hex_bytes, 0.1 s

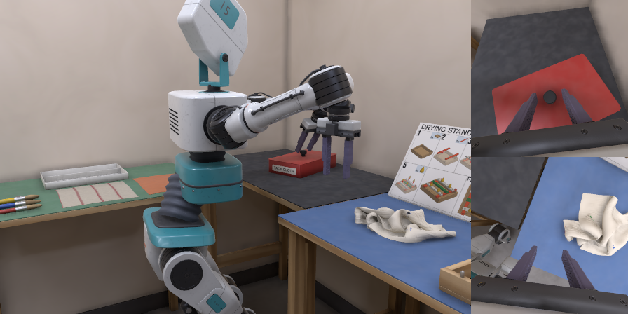R 310 331 1318, -1 100 0, 69 1 -72, 61. L 313 384 1987, -28 85 44, 85 0 53, 60. Base. Camera 484, 0 21 98, 100 1 0

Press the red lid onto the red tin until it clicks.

80080080080080080086781C7957427F87A4802884800800800
